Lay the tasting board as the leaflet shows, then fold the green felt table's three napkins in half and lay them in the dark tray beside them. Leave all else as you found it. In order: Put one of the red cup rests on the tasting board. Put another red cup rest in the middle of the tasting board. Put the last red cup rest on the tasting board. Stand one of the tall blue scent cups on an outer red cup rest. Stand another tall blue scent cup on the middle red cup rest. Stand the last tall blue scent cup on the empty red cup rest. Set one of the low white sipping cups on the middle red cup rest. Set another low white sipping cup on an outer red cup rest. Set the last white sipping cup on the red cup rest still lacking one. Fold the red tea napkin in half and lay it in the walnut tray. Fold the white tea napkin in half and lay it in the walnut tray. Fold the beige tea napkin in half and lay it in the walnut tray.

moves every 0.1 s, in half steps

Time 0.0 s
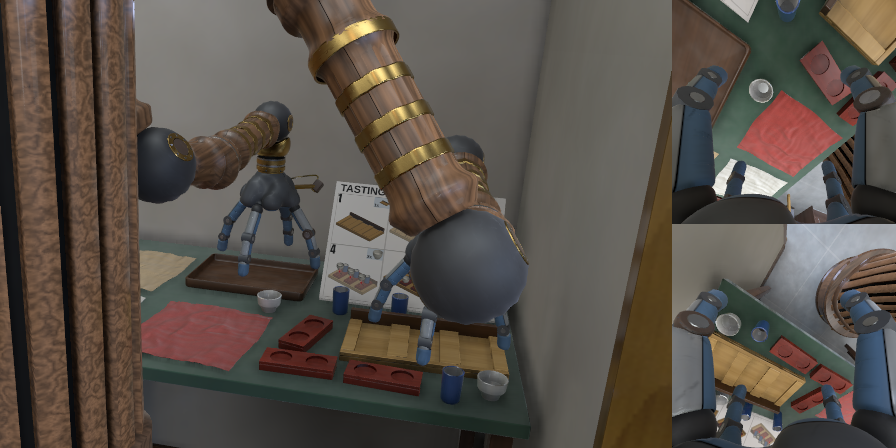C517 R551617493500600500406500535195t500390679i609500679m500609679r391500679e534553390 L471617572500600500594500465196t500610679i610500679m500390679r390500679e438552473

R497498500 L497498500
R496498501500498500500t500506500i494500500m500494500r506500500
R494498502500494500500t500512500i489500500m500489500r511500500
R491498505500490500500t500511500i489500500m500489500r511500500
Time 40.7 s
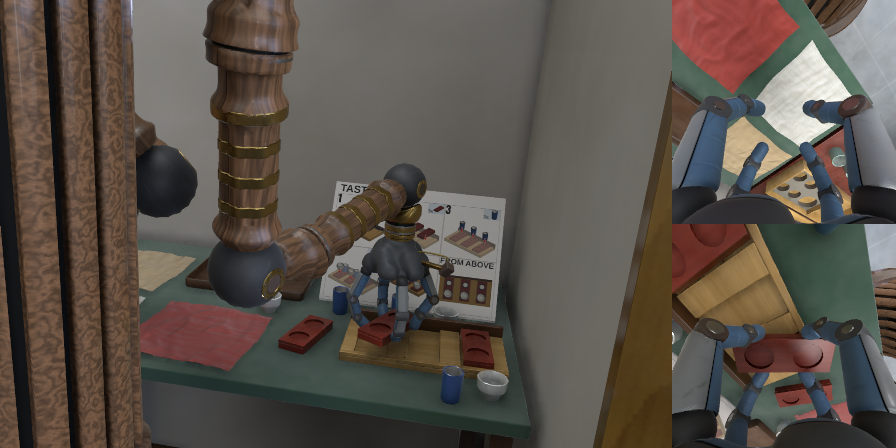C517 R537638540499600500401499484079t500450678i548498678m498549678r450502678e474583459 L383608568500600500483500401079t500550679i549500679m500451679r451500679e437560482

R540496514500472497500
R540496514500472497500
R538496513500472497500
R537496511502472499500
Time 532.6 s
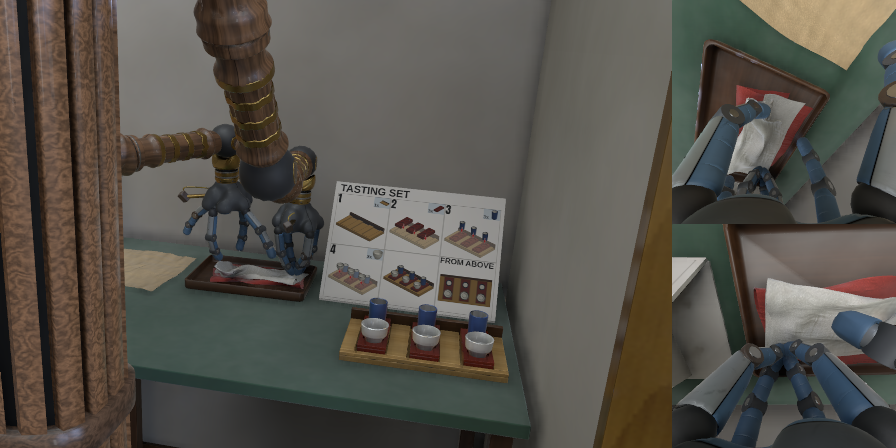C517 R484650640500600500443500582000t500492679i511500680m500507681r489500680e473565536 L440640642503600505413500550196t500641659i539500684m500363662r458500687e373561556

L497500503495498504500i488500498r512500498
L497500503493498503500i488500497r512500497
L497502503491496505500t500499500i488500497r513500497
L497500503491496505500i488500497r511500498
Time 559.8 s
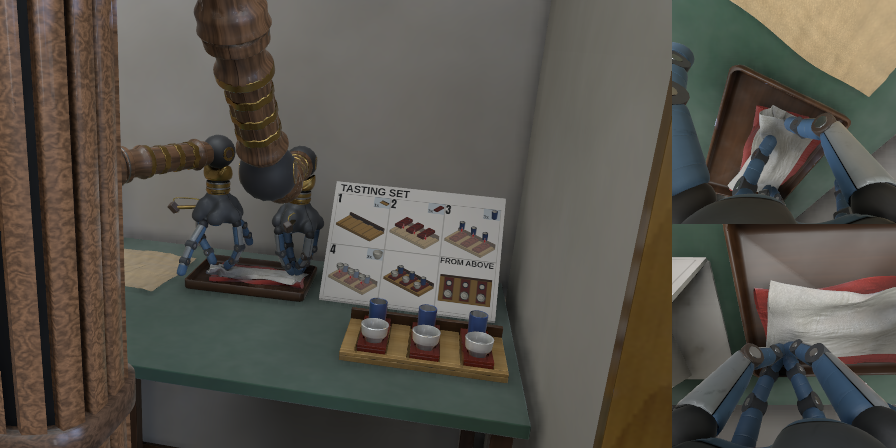C517 R484650640500600500443500582000t500492679i511500680m500507681r489500680e473565536 L434646633500600501412500547025t500515679i639500661m500470679r361500661e369566551

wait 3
L497498500
L495498504
L494498505
L492498506
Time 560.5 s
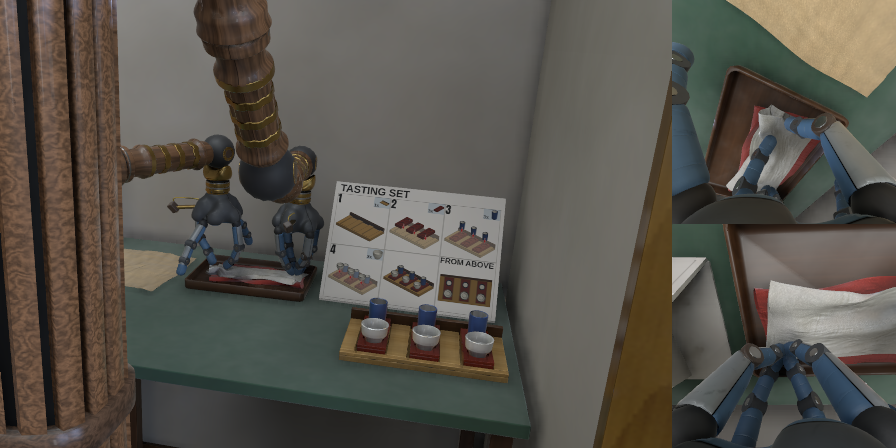C517 R484650640500600500443500582000t500492679i511500680m500507681r489500680e473565536 L434646634500600500412500547025t500515679i639500661m500470679r361500661e369565551

L491498508
L489498509
L491500508498500501500
L494504505
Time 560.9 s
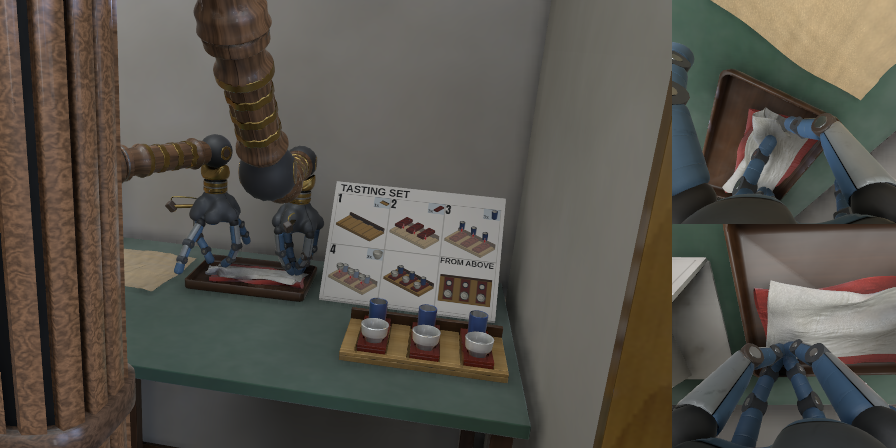C517 R484650640500600500443500582000t500492679i511500680m500507681r489500680e473565536 L432646636500600500412500547025t500515679i639500661m500470679r361500661e369565553

L497508500
L499510496
L502508493
L505504493
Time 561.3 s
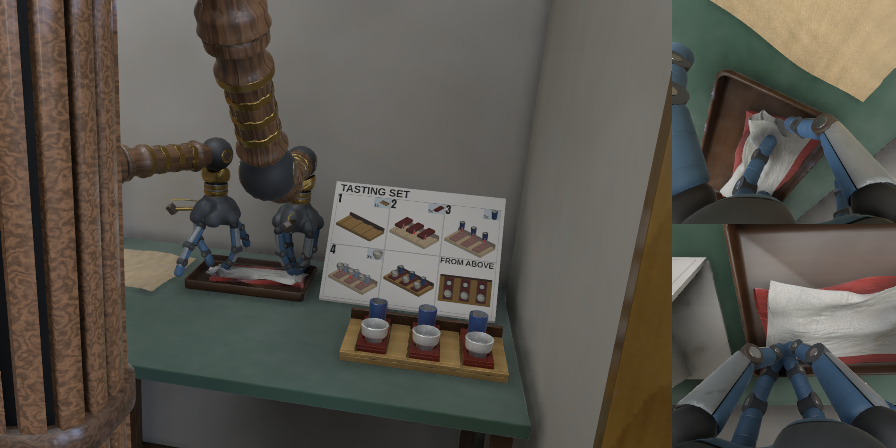C517 R484650640500600500443500582000t500492679i511500680m500507681r489500680e473565536 L432648636500600500412500547025t500515679i639500661m500470679r361500661e370564553

L505502493
L503500495
hold
hold
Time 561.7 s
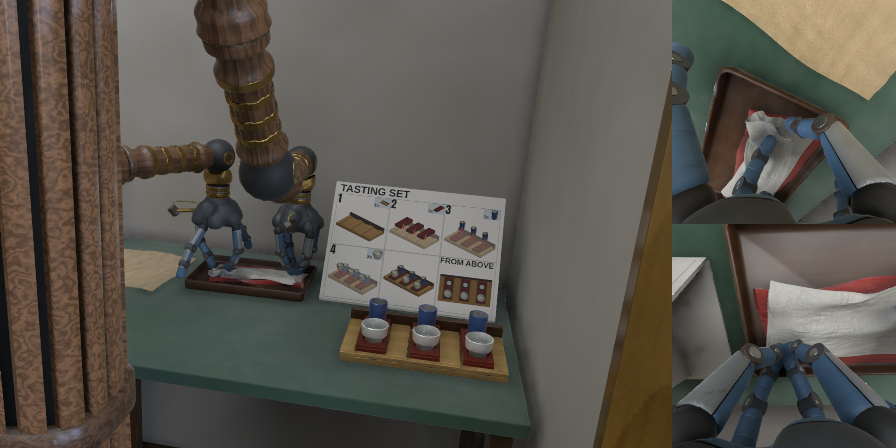C517 R484650640500600500443500582000t500492679i511500680m500507681r489500680e473565536 L433649635500600500412500547025t500515679i639500661m500470679r361500661e370564553

hold
L499498498499500496500
L499500498497500493500
L499500498497500493500
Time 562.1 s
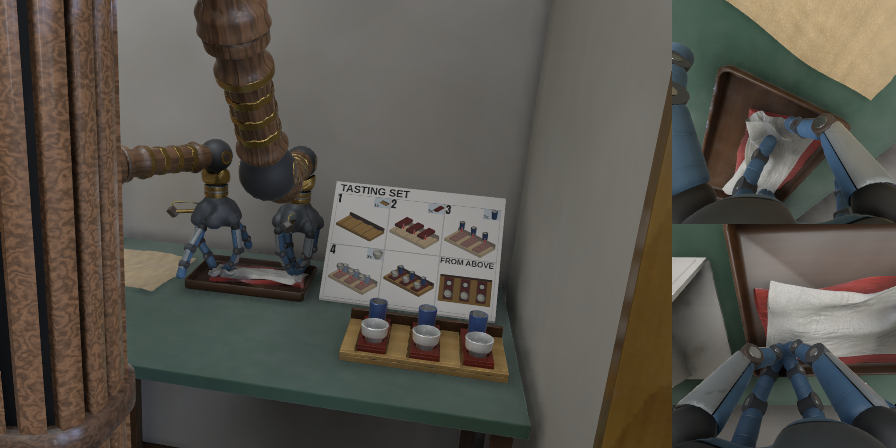C517 R484650640500600500443500582000t500492679i511500680m500507681r489500680e473565536 L434649635503600498412503547025t500515679i639500661m500470679r361500661e369564553

L500500497498500491500
L499500496497500490500
L499500496495500491500
hold
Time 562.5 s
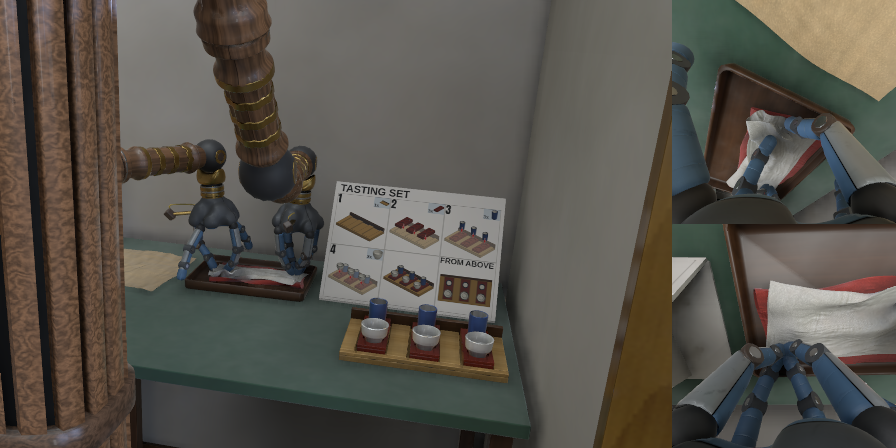C517 R484650640500600500443500582000t500492679i511500680m500507681r489500680e473565536 L434650635509599496412510546025t500515679i639500661m500470679r361500661e368565552

hold
hold
Lt500493499m500507500
Lm500509498
Lm500510498
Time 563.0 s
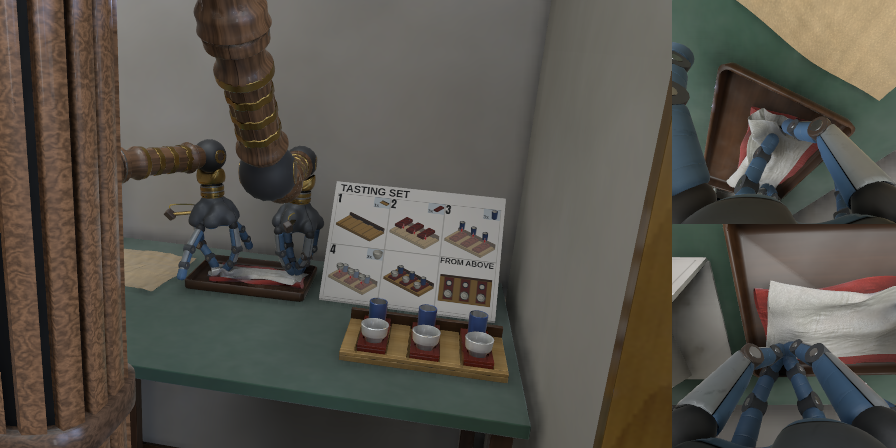C517 R484650640500600500443500582000t500492679i511500680m500507681r489500680e473565536 L434650635509599496412510547012t500509678i639500661m500477678r361500661e368565553

Lm500511496
Lm500511496
Lm500511496
Lm500511495
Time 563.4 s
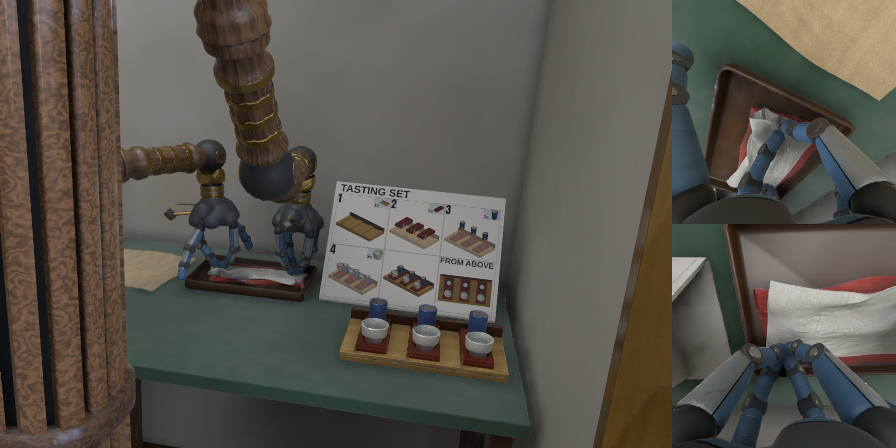C517 R484650640500600500443500582000t500492679i511500680m500507681r489500680e473565536 L434650635509599496412510547000t500508678i639500661m500489674r361500661e368565553

Lm500511495
Lm500511494
Lm500511494
Lm500511494
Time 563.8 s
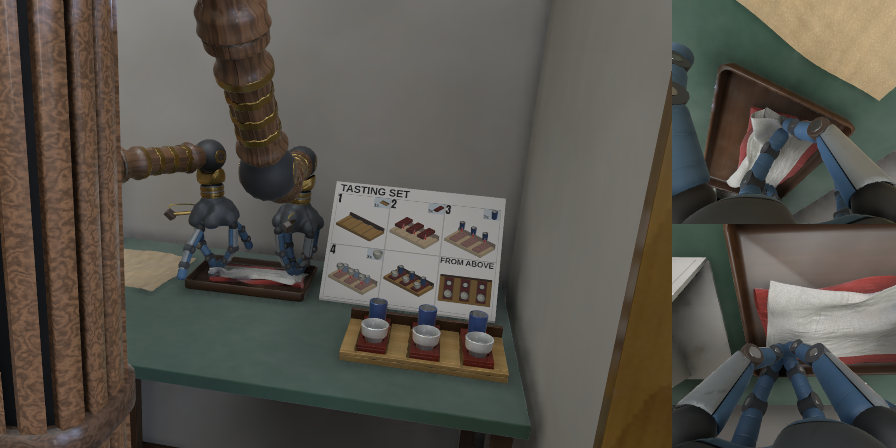C517 R484650640500600500443500582000t500492679i511500680m500507681r489500680e473565536 L434650635509599496412510547000t500511679i639500661m500497671r361500661e368565553

Lm500511493
hold
hold
L499494498503500503500
L502488499502500506500
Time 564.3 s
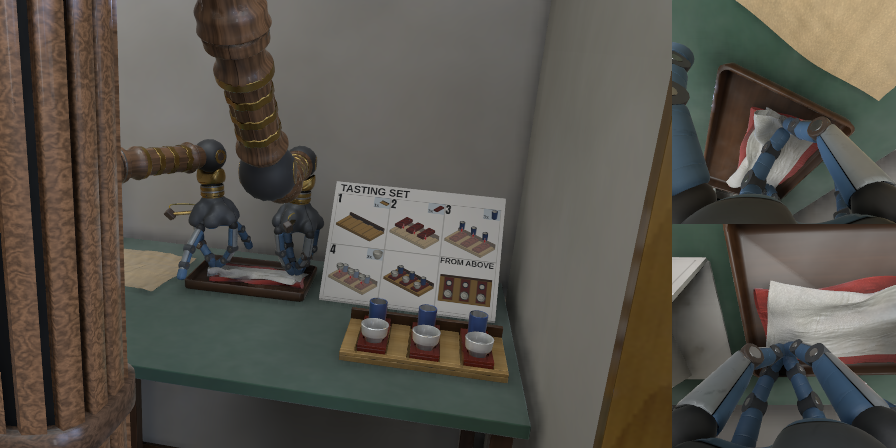C517 R484650640500600500443500582000t500492679i511500680m500507681r489500680e473565536 L434649635508600496412509547000t500512680i639500661m500498671r361500661e368565552

L503484497503500507500
L503484497505500509500
L503486497505502509500
L503486500503502507500
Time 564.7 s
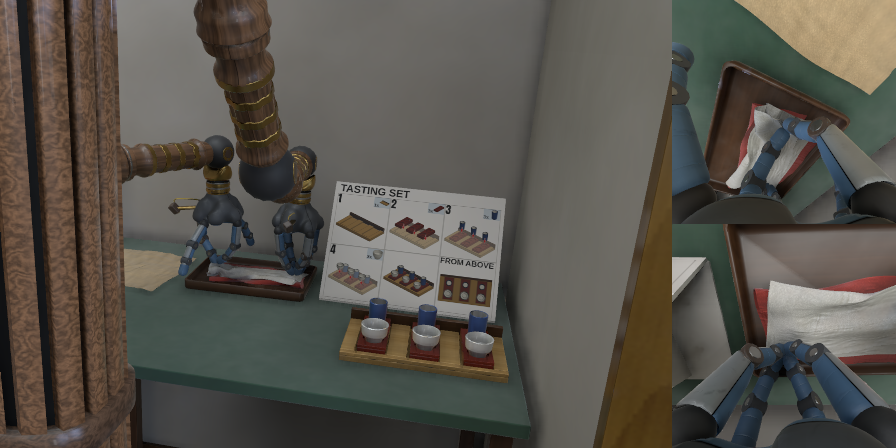C517 R484650640500600500443500582000t500492679i511500680m500507681r489500680e473565536 L435646635502600499412502547000t500512680i639500661m500498671r361500661e370564553

hold
L497496497
hold
hold
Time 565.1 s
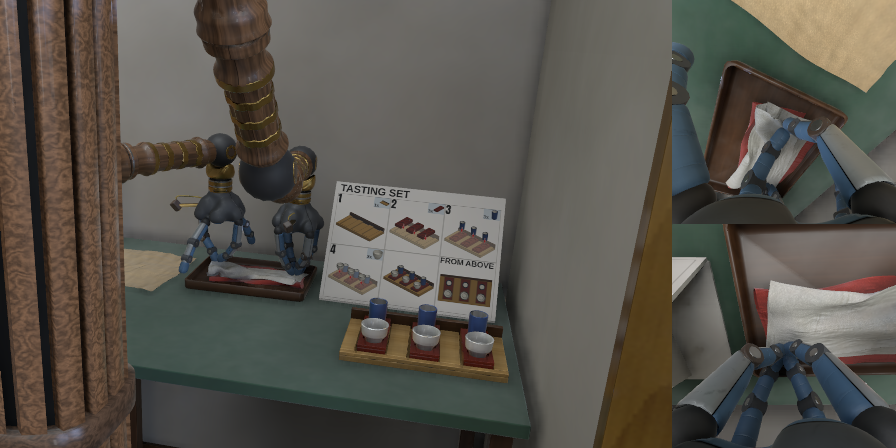C517 R484650640500600500443500582000t500492679i511500680m500507681r489500680e473565536 L435645635500600500412501548000t500512680i639500661m500498671r361500661e370564553

Lt500509500m500489507
Lm500493501
Lt500510500
L499498498t500510500m500493501
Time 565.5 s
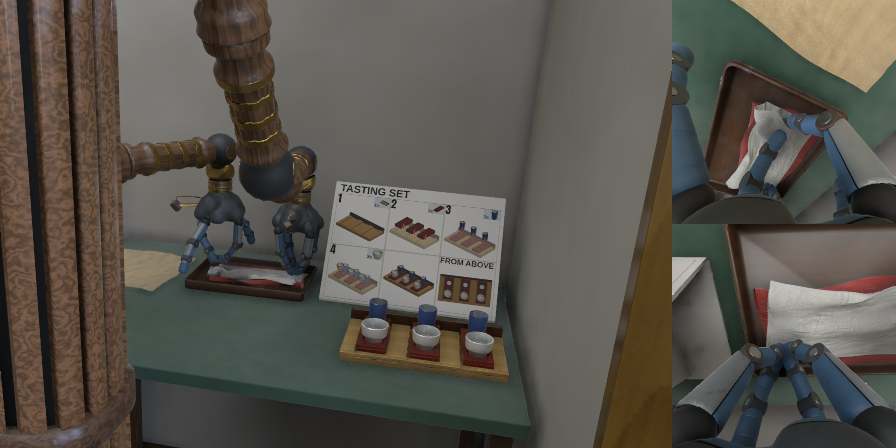C517 R484650640500600500443500582000t500492679i511500680m500507681r489500680e473565536 L435646635500600500412501548011t500522679i639500661m500491672r361500661e370564553

Lt500511499m500491502
Lt500511499m500491503
Lt500508500m500490503
Lm500489503
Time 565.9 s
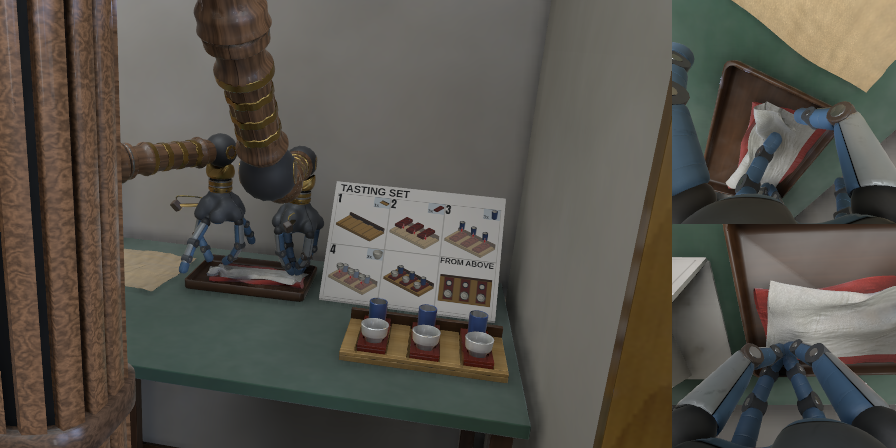C517 R484650640500600500443500582000t500492679i511500680m500507681r489500680e473565536 L435646635500600500412501548035t500534679i639500661m500480676r361500661e370564553

Lm500489503
Lm500489503
Lm500493502
hold
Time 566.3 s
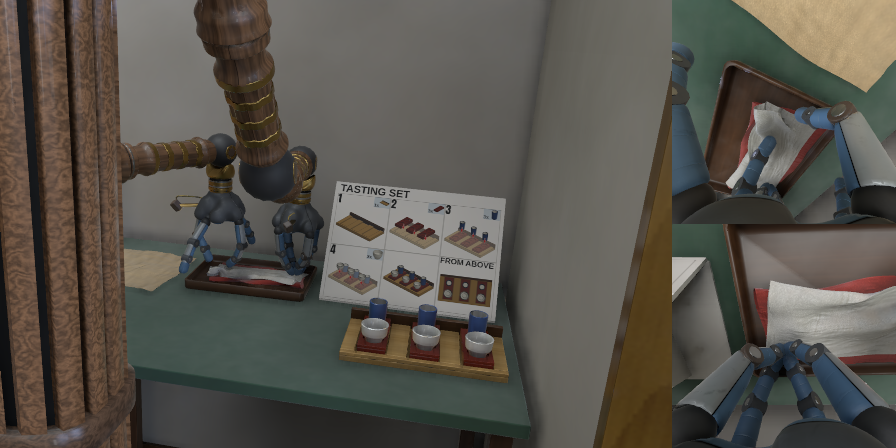C517 R484650640500600500443500582000t500492679i511500680m500507681r489500680e473565536 L435646635500600500412501548047t500535679i639500661m500468679r361500661e370564553

hold
L500498497
L503498497
L509498498
L512498498501498502500
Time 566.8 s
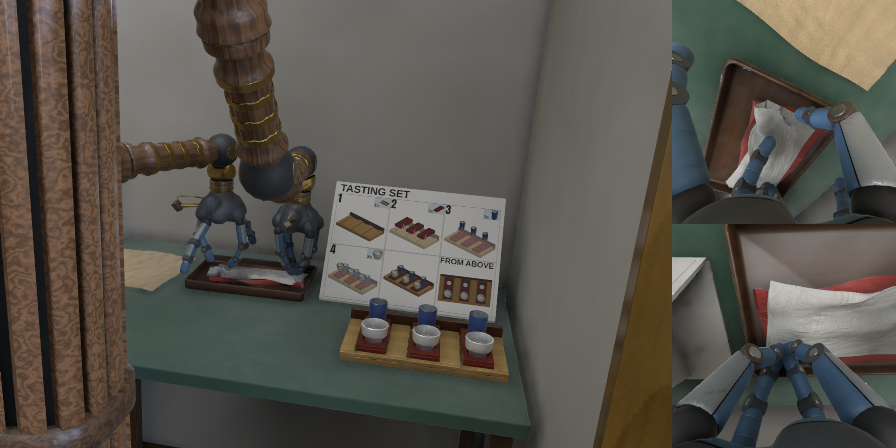C517 R484650640500600500443500582000t500492679i511500680m500507681r489500680e473565536 L436646635500600500412501547047t500535679i639500661m500468679r361500661e371563554

L513498497
L515498496
L512504496
L507510497
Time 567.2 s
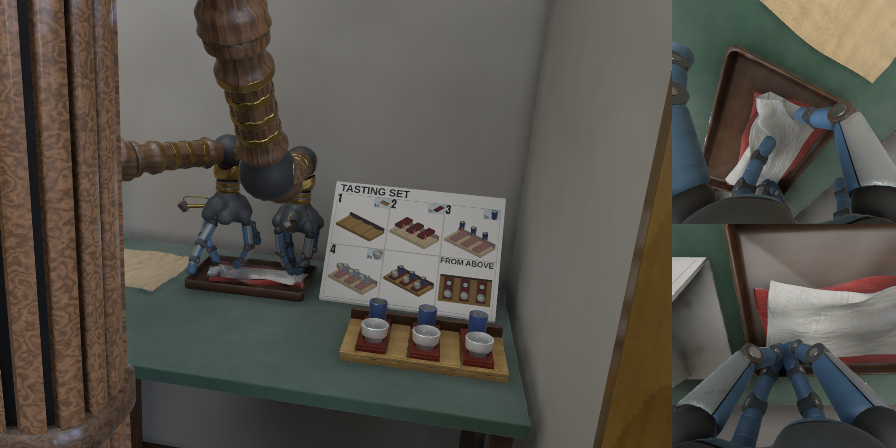C517 R484650640500600500443500582000t500492679i511500680m500507681r489500680e473565536 L440646635499600500412500547048t500535679i639500661m500468679r361500661e374562555

L503512497
L502510499502500499500
L499508498
L497506497
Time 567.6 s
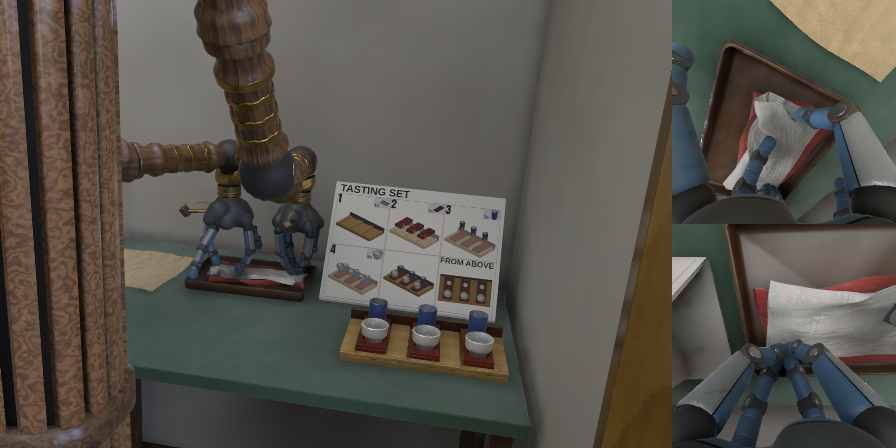C517 R484650640500600500443500582000t500492679i511500680m500507681r489500680e473565536 L440649634500600500412499547048t500535679i639500661m500468679r361500661e374561555

hold
hold
hold
L499500496
L498500494499500498500
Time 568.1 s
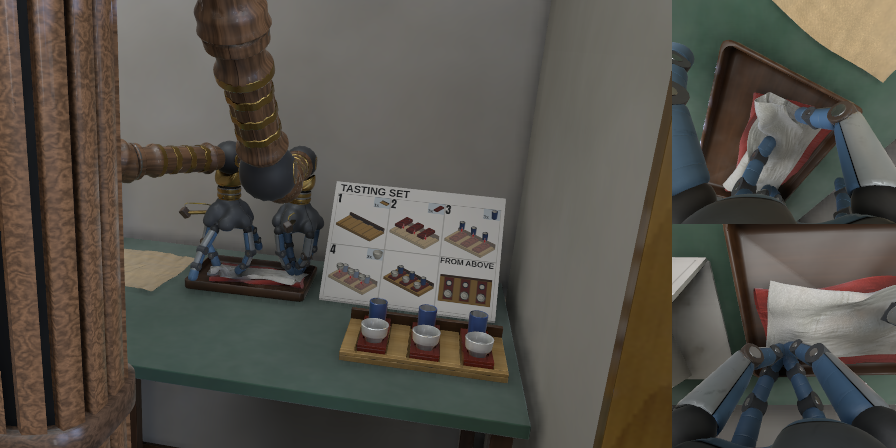C517 R484650640500600500443500582000t500492679i511500680m500507681r489500680e473565536 L441650634500600500412500547048t500535679i639500661m500468679r361500661e374561555

L498500494
hold
hold
hold
Lt500490501m500507500
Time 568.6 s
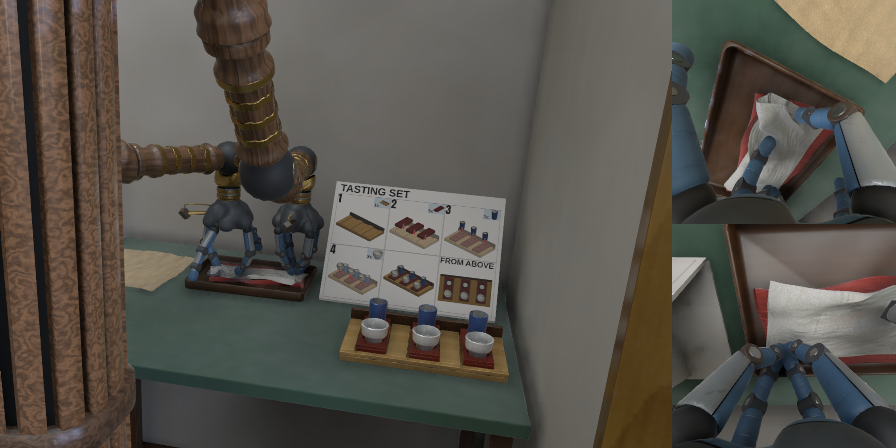C517 R484650640500600500443500582000t500492679i511500680m500507681r489500680e473565536 L441650634500600500412500547047t500535679i639500661m500468679r361500661e374562554

hold
Lt500488500m500507500
Lt500492499m500507500
Lm500506500
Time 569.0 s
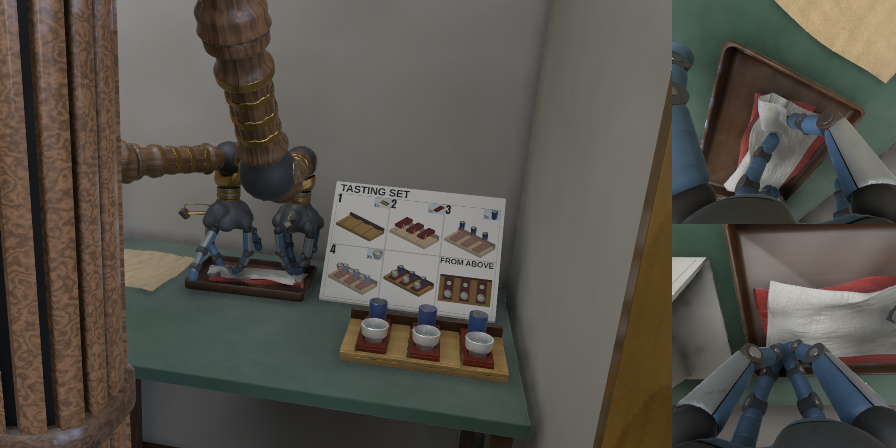C517 R484650640500600500443500582000t500492679i511500680m500507681r489500680e473565536 L441650634500600500412500547025t500521679i639500661m500477679r361500661e374562554

hold
hold
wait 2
L496496498
L496494498
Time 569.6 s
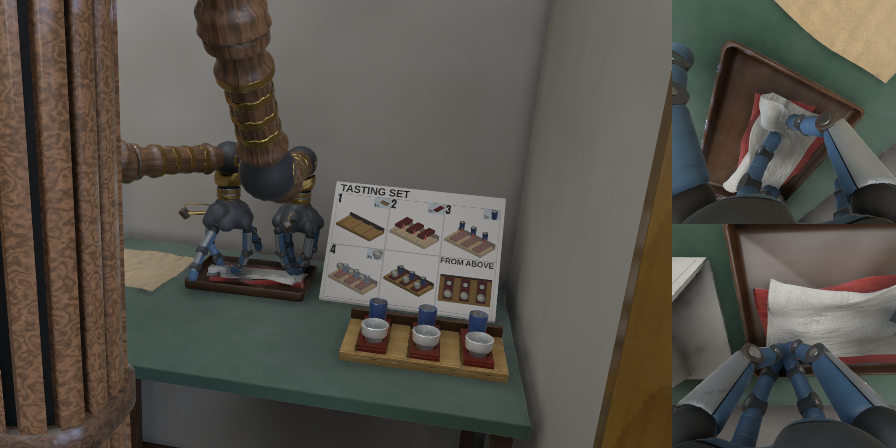C517 R484650640500600500443500582000t500492679i511500680m500507681r489500680e473565536 L441650634500600500412500547021t500520679i639500661m500480679r361500661e374562554

L497496500500502500500
hold
hold
hold
Lt500488498m500507499
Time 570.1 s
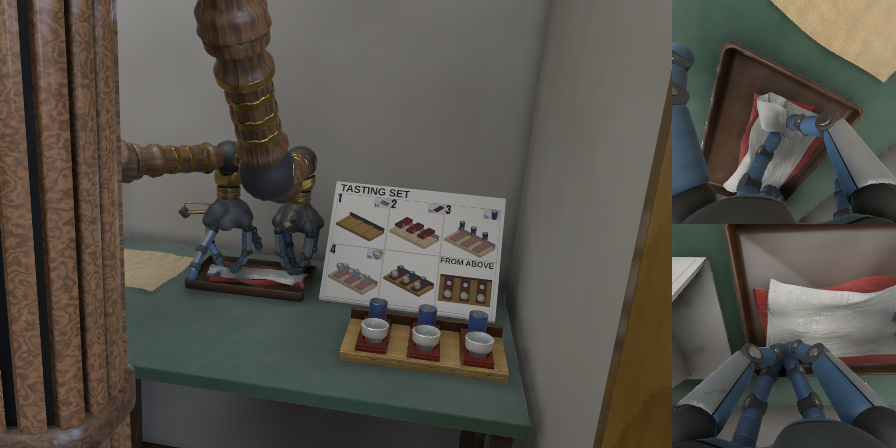C517 R484650640500600500443500582000t500492679i511500680m500507681r489500680e473565536 L440649634500600500412500547020t500520679i639500661m500480679r361500661e374562555

Lt500481491m500515492
Lt500479489m500515492
Lt500481488m500514491
Lm500514491
